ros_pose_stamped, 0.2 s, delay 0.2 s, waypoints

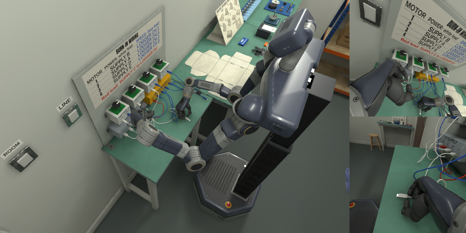R 427 8 2, -43 18 -88, 36 93 1, 7, tips 17 30 106, 18 61 107, 7 43 74, -10 40 66, -22 39 59. L 497 314 370, 9 -87 -49, -94 -24 26, 11, tips 17 -29 106, 17 -65 108, 7 -44 74, -10 -40 66, -22 -39 60. Base. Camera 72 810 1216, 28 -51 -81, -86 -51 2
right_pose: {position: {x: 0.4271, y: 0.0084, z: 0.0016}, orientation: {x: -0.177, y: -0.954, z: -0.051, w: 0.236}}
right_gripper: {position: 0.0067}
right_thumb: {thumb_x: 0.0174, thumb_y: 0.0305, thumb_z: 0.1062}
right_index: {index_x: 0.0181, index_y: 0.0613, index_z: 0.1067}
right_middle: {middle_x: 0.0067, middle_y: 0.0430, middle_z: 0.0744}
right_ring: {ring_x: -0.0097, ring_y: 0.0401, ring_z: 0.0659}
right_little: {little_x: -0.0216, little_y: 0.0390, little_z: 0.0594}
left_pose: {position: {x: 0.4974, y: 0.3143, z: 0.3703}, orientation: {x: 0.719, y: -0.476, z: 0.320, w: 0.393}}
left_gripper: {position: 0.0106}
left_thumb: {thumb_x: 0.0172, thumb_y: -0.0287, thumb_z: 0.1060}
left_index: {index_x: 0.0174, index_y: -0.0650, index_z: 0.1079}
left_middle: {middle_x: 0.0067, middle_y: -0.0436, middle_z: 0.0738}
left_ring: {ring_x: -0.0097, ring_y: -0.0397, ring_z: 0.0658}
left_little: {little_x: -0.0215, little_y: -0.0390, little_z: 0.0598}
base: {forward: 0.0000, left: 0.0000, turn_left: 0.000}

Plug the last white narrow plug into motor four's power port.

right_pose: {position: {x: 0.4199, y: 0.0097, z: -0.0010}, orientation: {x: -0.087, y: -0.966, z: -0.029, w: 0.240}}
right_gripper: {position: 0.0102}
right_thumb: {thumb_x: 0.0174, thumb_y: 0.0305, thumb_z: 0.1060}
right_index: {index_x: 0.0171, index_y: 0.0659, index_z: 0.1097}
right_middle: {middle_x: 0.0066, middle_y: 0.0430, middle_z: 0.0745}
right_ring: {ring_x: -0.0098, ring_y: 0.0400, ring_z: 0.0654}
right_little: {little_x: -0.0207, little_y: 0.0385, little_z: 0.0595}
left_pose: {position: {x: 0.4979, y: 0.3145, z: 0.3703}, orientation: {x: 0.720, y: -0.475, z: 0.320, w: 0.392}}
left_gripper: {position: 0.0114}
left_thumb: {thumb_x: 0.0172, thumb_y: -0.0286, thumb_z: 0.1060}
left_index: {index_x: 0.0173, index_y: -0.0648, index_z: 0.1079}
left_middle: {middle_x: 0.0066, middle_y: -0.0436, middle_z: 0.0731}
left_ring: {ring_x: -0.0098, ring_y: -0.0399, ring_z: 0.0653}
left_little: {little_x: -0.0212, little_y: -0.0390, little_z: 0.0595}
base: {forward: -0.0004, left: -0.0001, turn_left: 0.000}
